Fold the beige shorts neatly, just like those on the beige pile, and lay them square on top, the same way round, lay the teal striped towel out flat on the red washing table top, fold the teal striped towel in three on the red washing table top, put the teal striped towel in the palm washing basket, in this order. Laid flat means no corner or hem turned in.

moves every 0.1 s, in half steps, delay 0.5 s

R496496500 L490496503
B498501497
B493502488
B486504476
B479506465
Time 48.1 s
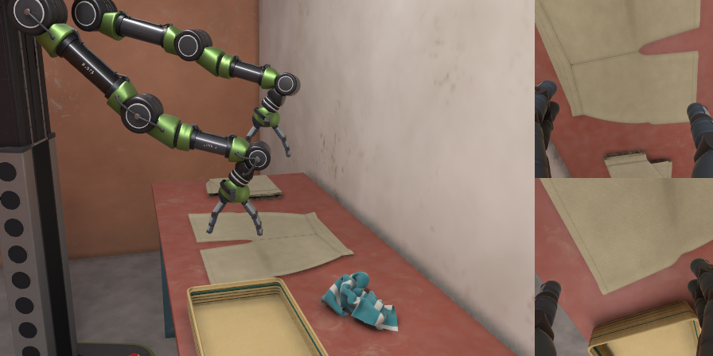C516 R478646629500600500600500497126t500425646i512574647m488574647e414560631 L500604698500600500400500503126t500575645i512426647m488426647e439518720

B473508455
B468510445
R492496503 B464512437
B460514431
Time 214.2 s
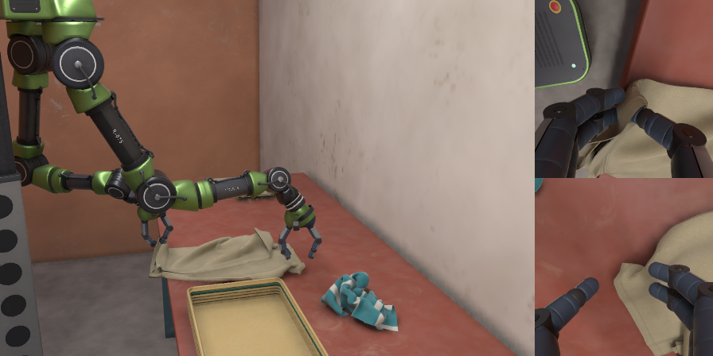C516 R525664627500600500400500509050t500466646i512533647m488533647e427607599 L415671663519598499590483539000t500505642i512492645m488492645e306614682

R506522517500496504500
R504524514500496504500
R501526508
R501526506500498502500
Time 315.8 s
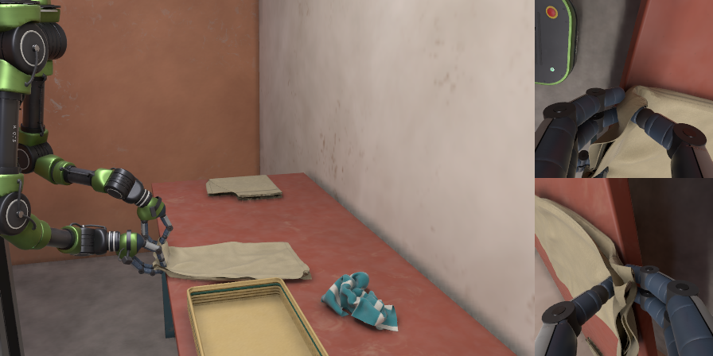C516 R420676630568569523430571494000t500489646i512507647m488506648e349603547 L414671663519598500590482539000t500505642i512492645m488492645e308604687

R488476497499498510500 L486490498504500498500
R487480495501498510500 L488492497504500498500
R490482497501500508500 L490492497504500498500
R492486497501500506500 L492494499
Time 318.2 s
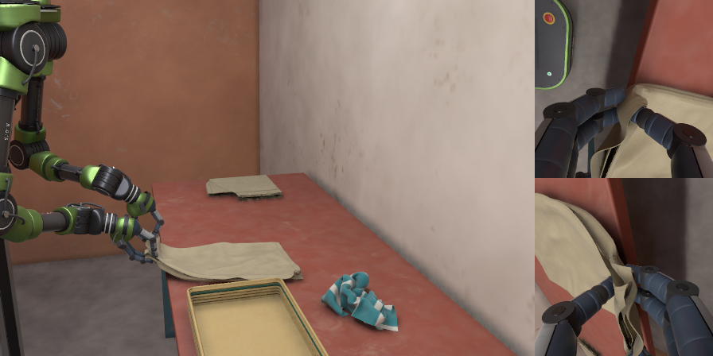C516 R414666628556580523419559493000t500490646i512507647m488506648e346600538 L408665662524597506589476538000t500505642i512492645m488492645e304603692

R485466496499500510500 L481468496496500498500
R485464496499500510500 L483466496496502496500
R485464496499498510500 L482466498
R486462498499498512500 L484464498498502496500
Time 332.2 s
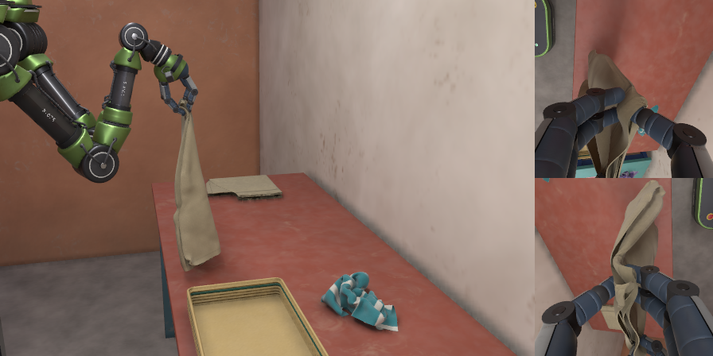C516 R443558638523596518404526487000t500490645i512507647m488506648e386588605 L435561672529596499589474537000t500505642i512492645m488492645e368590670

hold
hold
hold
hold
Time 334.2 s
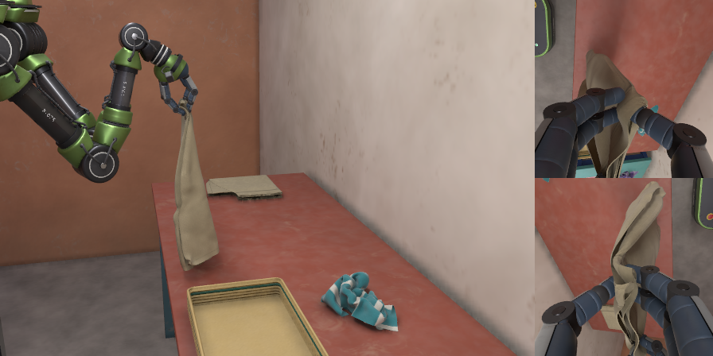C516 R443558638523596518404526487000t500490645i512507647m488506648e386588605 L435561672529596499589474537000t500505642i512492645m488492645e368590670

hold
hold
hold
hold
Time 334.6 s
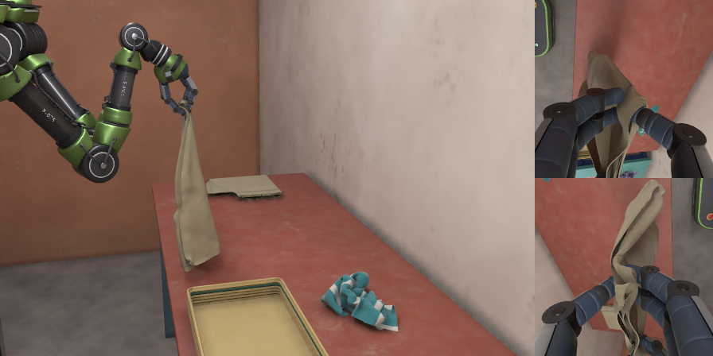C516 R443558638523596518404526487000t500490645i512507647m488506648e386588605 L435561672529596499589474537000t500505642i512492645m488492645e368590670

hold
hold
hold
hold
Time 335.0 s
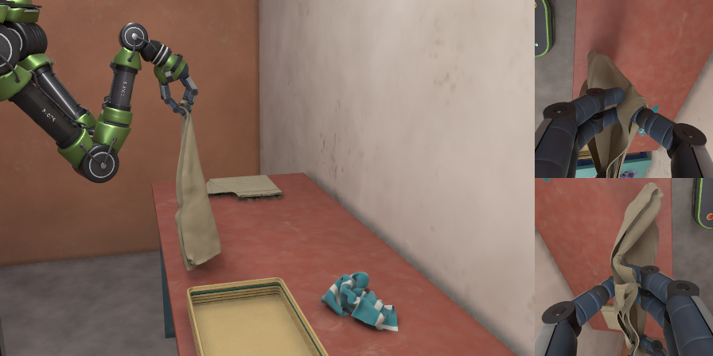C516 R443558638523596518404526487000t500490645i512507647m488506648e386588605 L435561672529596499589474537000t500505642i512492645m488492645e368590670

hold
hold
hold
hold
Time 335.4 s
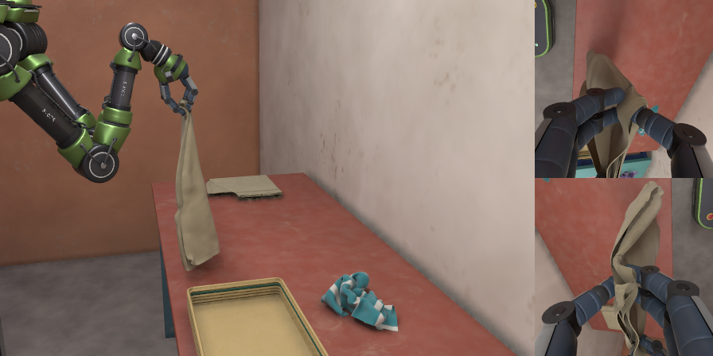C516 R443558638523596518404526487000t500490645i512507647m488506648e386588605 L435561672529596499589474537000t500505642i512492645m488492645e368590670

hold
hold
hold
hold
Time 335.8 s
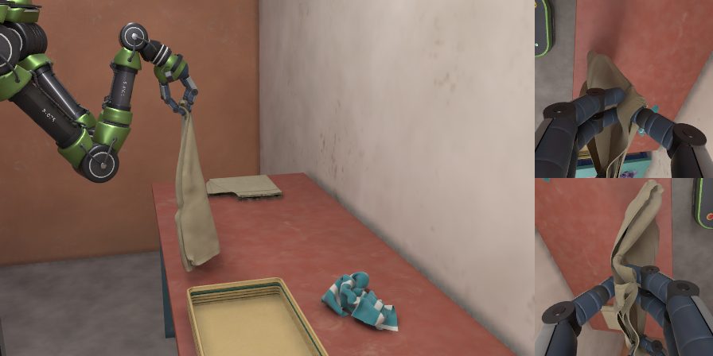C516 R443558638523596518404526487000t500490645i512507647m488506648e386588605 L435561672529596499589474537000t500505642i512492645m488492645e368590670

hold
R498492498 L496494498
R498480498e502482500 L496482498e500484502
R498462498e500466500 L496464498e500466502
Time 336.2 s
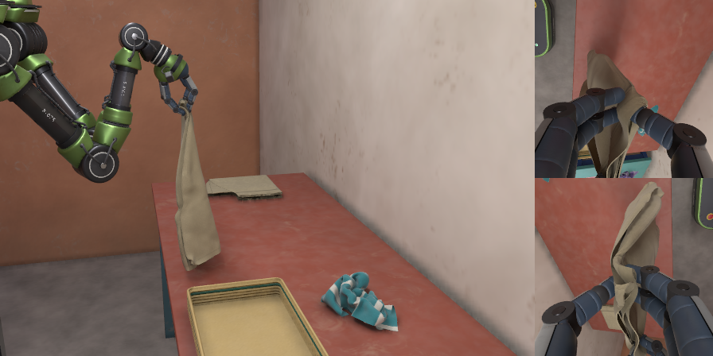C516 R443558638523596518404526487000t500490645i512507647m488506648e386588605 L435561672529596499589474537000t500505642i512492645m488492645e368590670

R496446498e502450502 L498446500e502450502
R496436498e506442503 L496438500e508442501
R496438498e506442503 L496438500e508442501
R498442498e504446502 L498442498e504446500
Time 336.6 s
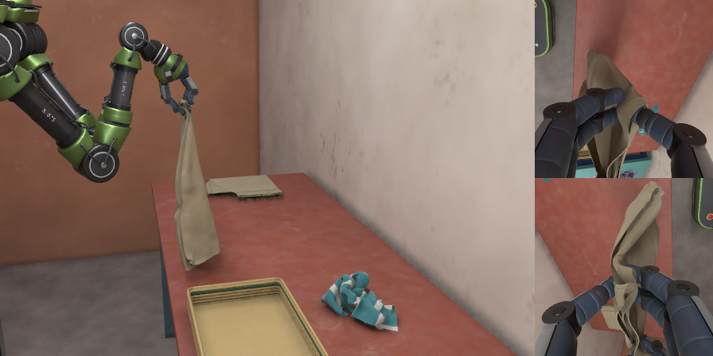C516 R443557638523596518404526487000t500490645i512507647m488506648e387587605 L435560672529596499589474537000t500505642i512492645m488492645e368589670

R498450498e498452498 L498452498e498450500
R498462498e491460493 L498464498e488460501
hold
hold
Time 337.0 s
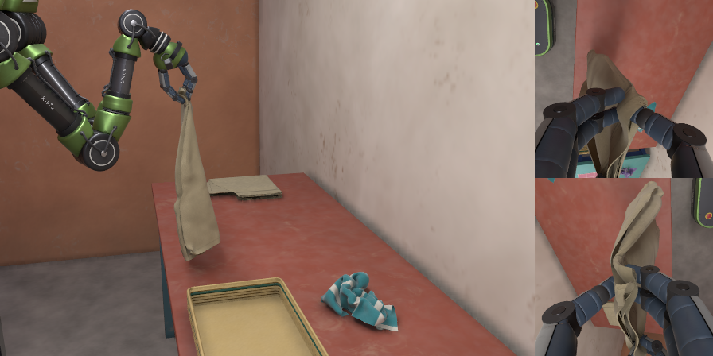C516 R443546638523595518404526487000t500490645i512507647m488506648e387577606 L435549672529596499589474537000t500505642i512492645m488492645e369580670

hold
R498496500
hold
hold
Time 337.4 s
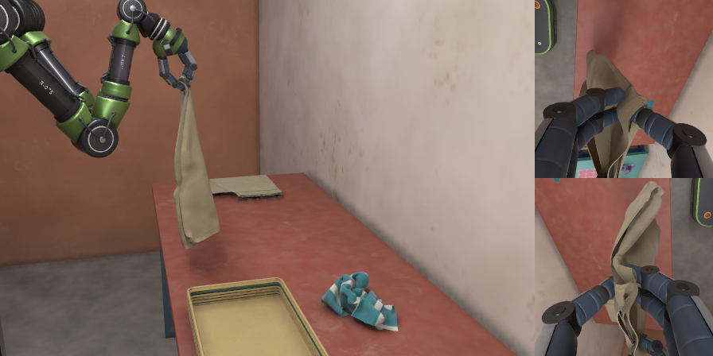C516 R443540638523596518404526487000t500490645i512507647m488506648e386570605 L435543672529596499589474537000t500505642i512492645m488492645e368572670

hold
hold
hold
hold
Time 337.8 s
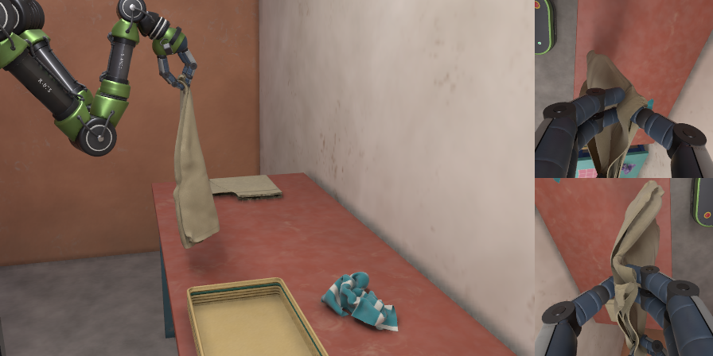C516 R443540638523596518404526487000t500490645i512507647m488506648e386570605 L435543672529596499589474537000t500505642i512492645m488492645e368572670

hold
B500503500
B500507500
B500512500
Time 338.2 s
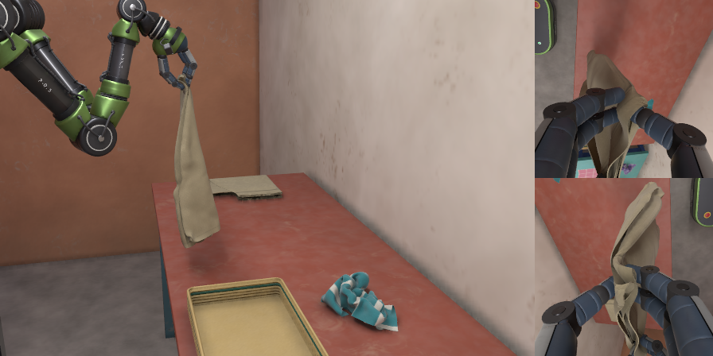C516 R443540638523596518404526487000t500490645i512507647m488506648e386570605 L435543672529596499589474537000t500505642i512492645m488492645e368572670

B500517500
B500523500
B500528500
B500532499
B500536499
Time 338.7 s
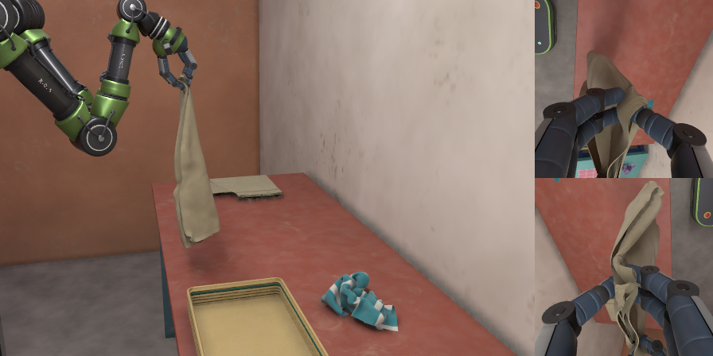C516 R443540639523595518404526487000t500490645i512507647m488506648e386570606 L435543673529596499589474537000t500505642i512492645m488492645e367572671

B500540500
B500545500
B500548500
B500552499
